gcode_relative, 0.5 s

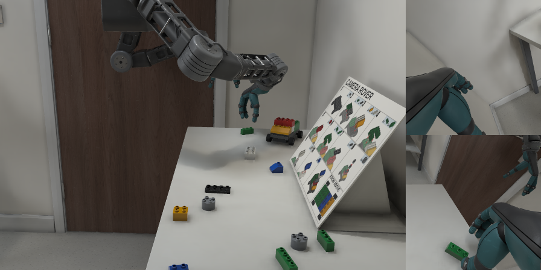R 421 -106 64, -1 0 -100, -42 91 0, 46, tips 15 16 124, 24 78 125, 6 78 125, -10 40 66. L 360 232 121, 1 0 -100, -100 0 -1, 96, tips 15 12 123, 21 -106 124, 4 -106 125, -13 -107 122. Base. Camera 158 -1616 449, 6 96 -29, 100 -6 1

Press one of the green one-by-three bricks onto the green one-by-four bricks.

T1 G91 G1 X-6.3 Y-5.2 Z-19.4 A0.0 B-0.1 C-0.6 S36.7
T1 M100 (thumb) -0.4 4.3 0.3
T1 M100 (index) -0.4 -5.2 0.0
T1 M100 (middle) 0.0 -5.1 0.0
